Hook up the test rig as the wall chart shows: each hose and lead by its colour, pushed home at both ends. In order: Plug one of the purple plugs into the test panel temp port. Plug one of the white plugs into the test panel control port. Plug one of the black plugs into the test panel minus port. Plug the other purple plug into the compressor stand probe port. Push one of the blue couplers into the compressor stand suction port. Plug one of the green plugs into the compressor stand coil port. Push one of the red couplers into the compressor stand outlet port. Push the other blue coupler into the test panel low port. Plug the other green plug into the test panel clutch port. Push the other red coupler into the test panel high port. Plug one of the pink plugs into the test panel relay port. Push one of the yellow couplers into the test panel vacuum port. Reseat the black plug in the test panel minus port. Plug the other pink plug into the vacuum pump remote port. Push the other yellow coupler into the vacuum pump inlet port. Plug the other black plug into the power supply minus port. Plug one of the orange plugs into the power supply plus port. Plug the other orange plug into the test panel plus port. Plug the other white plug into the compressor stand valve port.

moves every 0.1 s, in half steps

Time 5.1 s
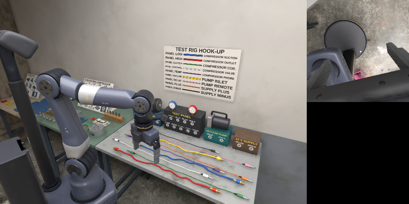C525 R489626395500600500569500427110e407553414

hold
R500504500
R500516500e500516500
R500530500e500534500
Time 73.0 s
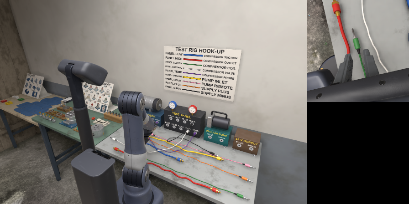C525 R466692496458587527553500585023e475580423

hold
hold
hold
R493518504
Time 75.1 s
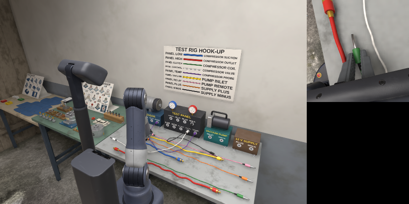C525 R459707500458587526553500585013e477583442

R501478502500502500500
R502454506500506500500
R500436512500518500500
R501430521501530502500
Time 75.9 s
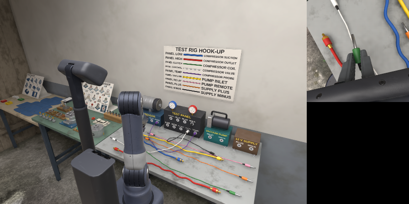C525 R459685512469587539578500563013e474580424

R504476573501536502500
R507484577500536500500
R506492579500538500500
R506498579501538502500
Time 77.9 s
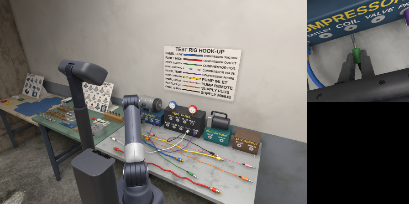C525 R473699586527587542585500447013e466609486

hold
hold
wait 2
R500498496
R500496496
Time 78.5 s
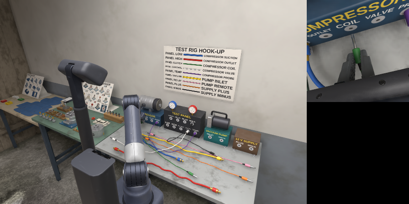C525 R473699586527587542585500447013e466609486

hold
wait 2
R502498499
R504498502500502500500
R506498506
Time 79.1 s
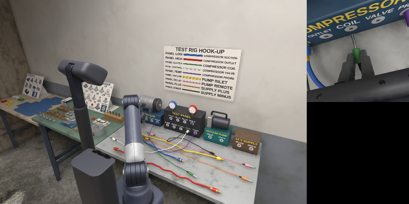C525 R473699586527587542585500447013e466609486

R506498506
R506496506
R505496508
R505498508
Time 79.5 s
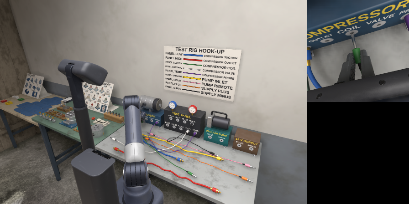C525 R475699588527587542584500446013e466610487

R506500506
R506498506
R505496508
R505498508
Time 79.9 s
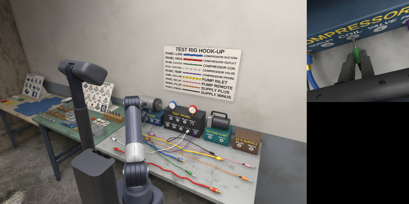C525 R476699590527587542584500446013e467612488

R505498508
R505498508
R506498510
R508498512
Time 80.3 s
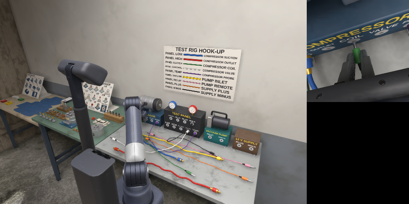C525 R477699592527587542584499446013e467613489

R506498510
R506498510
R509498513
R511498517
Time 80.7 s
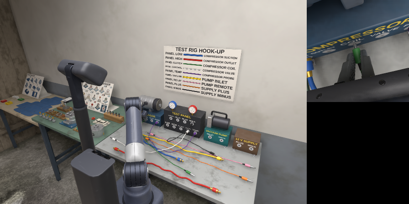C525 R478699593527587541584499446013e467615490

R512498518
R511498517
R509498513
R504498507
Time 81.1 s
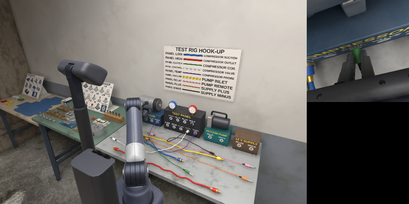C525 R479699595527587541584499446013e468616492

R500498500
R498498497
hold
R500496496
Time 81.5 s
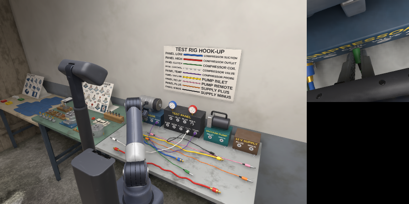C525 R479699595527587542584500446013e468615491

hold
hold
R498496497500500500516
hold
R500498496
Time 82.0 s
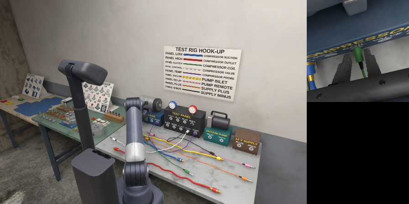C525 R478699595527587542584500446029e468615491

hold
R500492493
R495472484
R487450473500496500506
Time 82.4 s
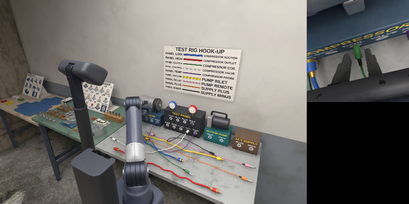C525 R478695592527587542585500447031e468613490

R480434458500482500500
R479430445500468500500
R477432434501464502500
R475440428498464501500
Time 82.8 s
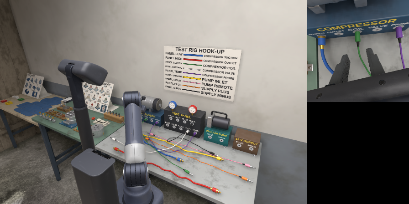C525 R473682583518586547593500464035e469600476

R473448422498462501500
R472456420500464500500
R472462416500464500500
R470470412500462500500
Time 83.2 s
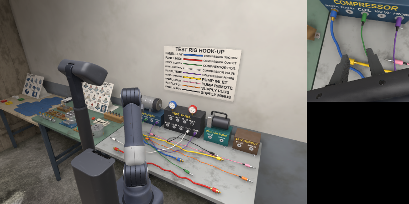C525 R467673566505586550600500491035e470589458

R472478409498462501500
R472482409498464501500
R470490410500464500500
R469496411500462500500
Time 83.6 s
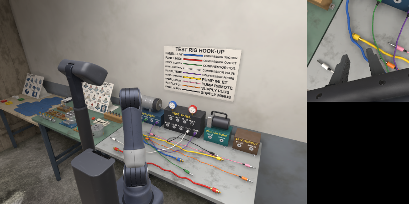C525 R460669546491586550598500519035e472582440

R469502411498462501500
R469510411498462501500
R467518412498464501500
R465524413500464500500
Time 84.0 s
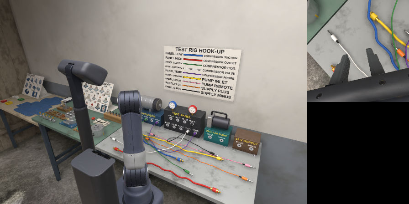C525 R452671525476586544588500548035e473580426

R464532418500462500500
R463540424497462499500
R461552432497462499500
R461562444500464500500
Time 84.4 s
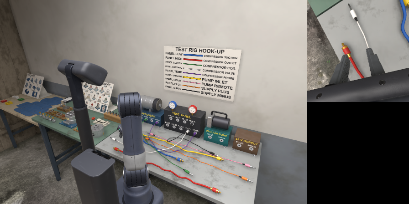C525 R443681509465587536571500571035e473580420

R461574458500462500500
R466574477500466500500
R473564491498476501500
R483544499498486501500
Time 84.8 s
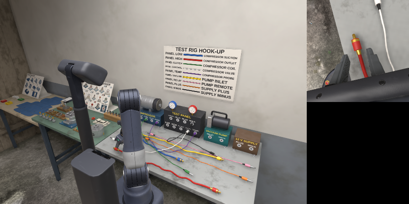C525 R436696505458587527554500584035e471581432

R492522503500492500500
hold
hold
hold
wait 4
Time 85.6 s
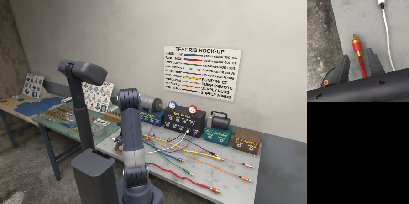C525 R436698505458587526552500585035e470582436

R493514504
R483526511
R482530512
R485524507
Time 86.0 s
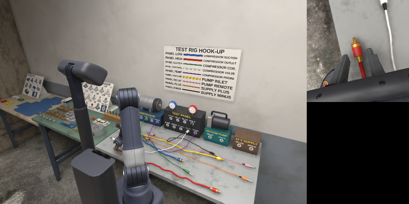C525 R433702507458587526553500585035e468583442

R491520504
R493516504
R497510502
R498506501
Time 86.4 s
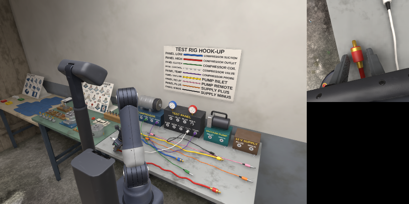C525 R431706508458587526552500585035e467585447

hold
R500500500
R500500500501502502465
hold
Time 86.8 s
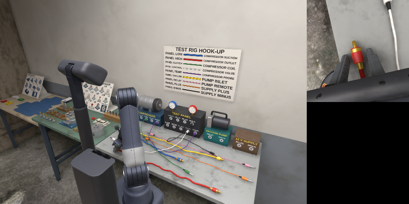C525 R431707509458587526553500585035e467585447

R502498499500500500500
hold
hold
hold
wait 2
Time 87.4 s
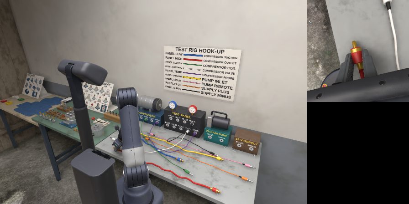C525 R431707509458587526553500585019e467585447

R503476501500502500500
R502452503500506500500
R505432511500518500500
R507424522501530502500
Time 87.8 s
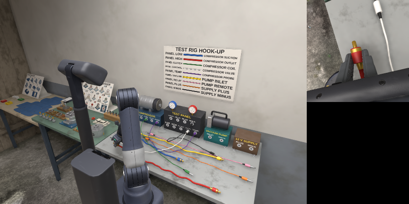C525 R431698510460587529558500581019e468582439

R511426536501536502500
R515436550500536500500
R520450564500536500500
R524462570500536500500
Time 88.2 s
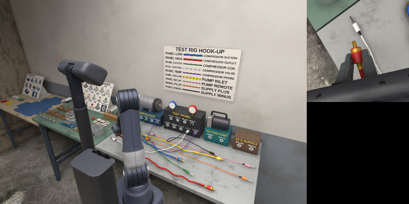C525 R434684520468587539578500563019e470581432

R525474576500538500500
R528486580501538502500
R528496580501536502500
R529500581500536500500
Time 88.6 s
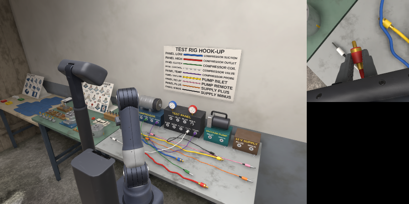C525 R441681540481587546593500537019e468583441

R527506578502536499500
R529510579503538501500
R528514577503536501500
R528518577500536500500
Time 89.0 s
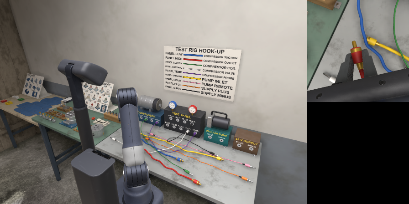C525 R447684557495586550599500510019e465588455

R530520576500538500500
R532522575500538500500
R532524575503536501500
R530526573503536501500
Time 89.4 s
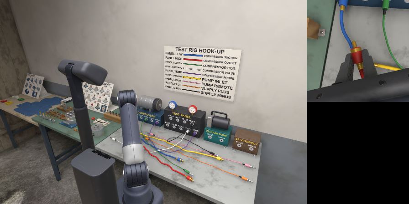C525 R453689574509586550598500482019e463596469

R532528572502536499500
R531528570500536500500
R533530569500536500500
R532530565502534499500
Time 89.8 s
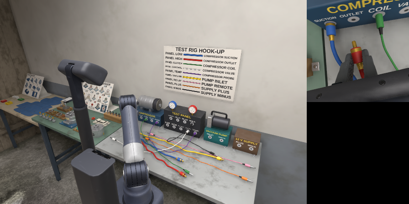C525 R460696589522586545590500457019e461608484

R529526553502526499500
R522518538503518501500
R515508519
R505502504
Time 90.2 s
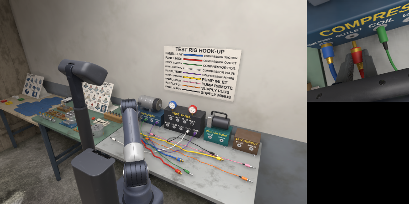C525 R464700597527586543585500447019e461618493

hold
R498496497500500500500
hold
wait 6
R500496500
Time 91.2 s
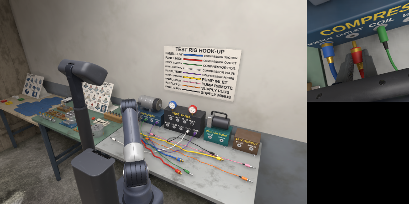C525 R464700597527586543585500447019e461618493

R502496503
R505496504
R506498506
R506498506
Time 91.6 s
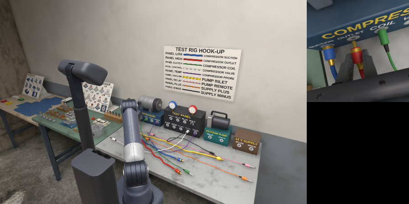C525 R465700598527586543585500447019e461619493

R506498506
R507496507
R507498507
R506498506
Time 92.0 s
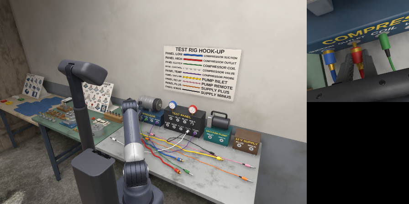C525 R466700599527586543585500447019e462621495

R505496508
R508496512
R508498512
R508498512
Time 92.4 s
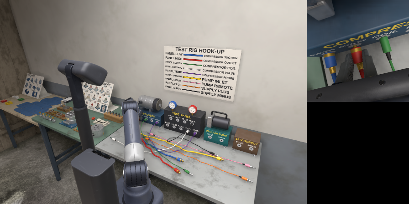C525 R467700601527586542584500446019e462623496

R510498515
R510498515
R509498513
hold
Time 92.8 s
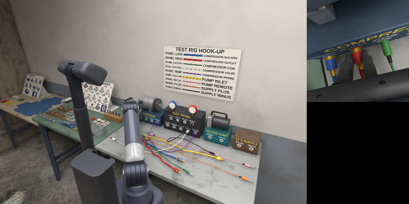C525 R468700602527587542584500446019e462624496

R503498505
R500498500
R498498497
hold
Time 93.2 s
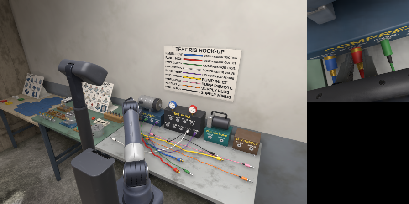C525 R468700602527586543585500447019e462623496

hold
R501498497500500500516
hold
hold
